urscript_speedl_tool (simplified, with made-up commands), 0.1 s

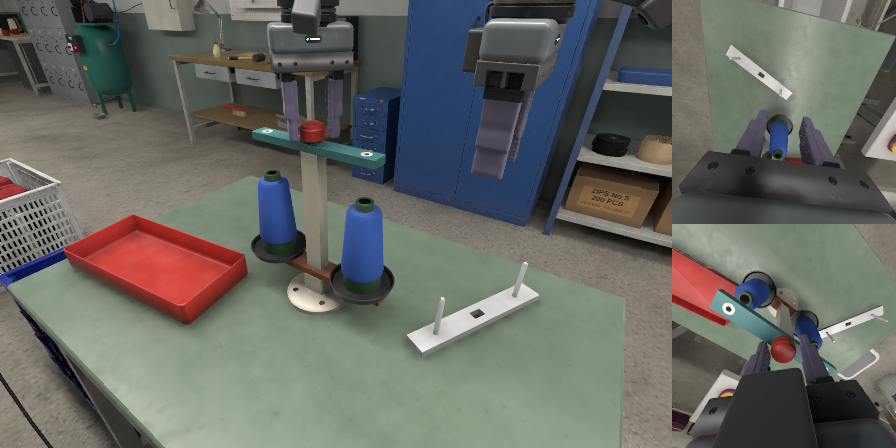R -31 140 474, 0 100 0, 98 0 22, 44. L 164 134 350, 0 100 0, -57 0 -82, 46. Base. Camera 1171, 0 52 85, 100 1 0

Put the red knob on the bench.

right: speedl(in_tool([0.000, 0.000, 0.000, 0.00, 0.00, 1.98]), a=5)
right: rq_move(137)
left: speedl(in_tool([0.000, 0.000, 0.000, 0.00, 0.00, 0.00]), a=5)
left: rq_move(131)
set_base([0.000, 0.000, 0.00])
